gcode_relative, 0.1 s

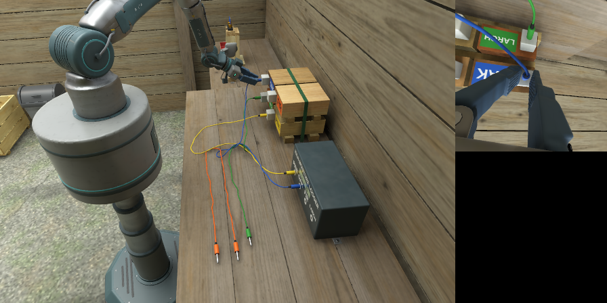R 674 331 166, 83 -8 -55, 18 97 14, 19. Camera 191 -873 810, 20 74 -65, 95 -30 -4

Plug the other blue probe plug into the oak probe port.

G91 G1 X0.1 Y0.5 Z-0.1 A0.0 B0.0 C0.0 S0.0
